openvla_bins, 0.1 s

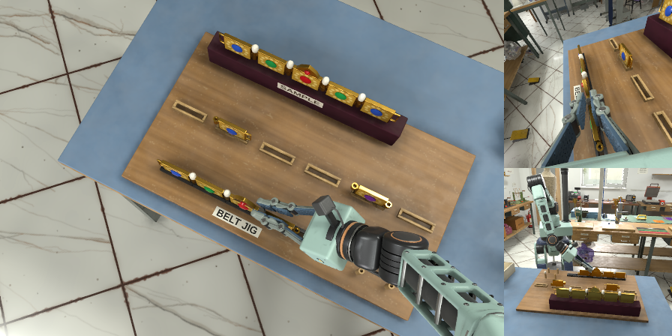R 25 79 967, -71 -19 68, 45 -86 23, 11. Base. Camera 1039, 0 -26 -97

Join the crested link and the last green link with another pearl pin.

128 128 128 128 128 128 1 128 128 128
